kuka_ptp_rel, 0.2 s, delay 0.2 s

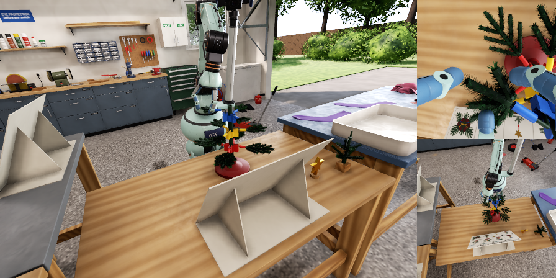R joints 20 1 110 -11 62 -73, 336 -182 312, -11 -20 -97, 51 83 -23, 54, tips 0 -35 146, 30 17 146, -30 17 146. Torso joints 212. Base. Camera 1040 -512 537, -82 38 -43, 45 89 -8

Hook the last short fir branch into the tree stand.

GRIP(38.6)
